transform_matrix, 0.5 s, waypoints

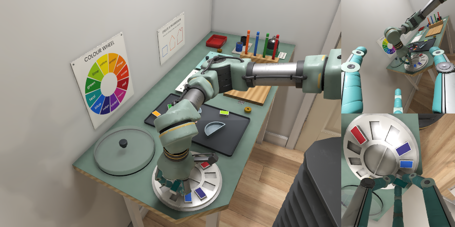R 492 -159 862, 3 -8 -100, 49 87 -5, 20, tips 0 -17 145, 16 9 146, -16 9 146. L 425 108 1050, 23 -97 -7, -97 -22 -4, 142, tips 0 82 147, 71 -41 147, -71 -41 147. Base. Camera 476 229 1460, 4 -75 -66, -100 0 -6
right matrix: -0.873 0.487 0.032 0.492 0.484 0.872 -0.078 -0.159 -0.066 -0.053 -0.996 0.862; gripper: 0.020; thumb: 0.000 -0.017 0.145; index: 0.016 0.009 0.146; middle: -0.016 0.009 0.146
left matrix: -0.022 -0.974 0.226 0.425 -0.077 -0.224 -0.972 0.108 0.997 -0.039 -0.070 1.050; gripper: 0.142; thumb: 0.000 0.082 0.147; index: 0.071 -0.041 0.147; middle: -0.071 -0.041 0.147
base: 0.000 0.000 0.000

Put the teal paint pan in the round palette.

right matrix: -0.868 0.495 0.037 0.494 0.491 0.868 -0.076 -0.157 -0.070 -0.048 -0.996 0.852; gripper: 0.005; thumb: 0.000 -0.010 0.142; index: 0.007 0.006 0.142; middle: -0.005 0.005 0.142
left matrix: -0.021 -0.974 0.226 0.425 -0.079 -0.224 -0.971 0.108 0.997 -0.038 -0.072 1.050
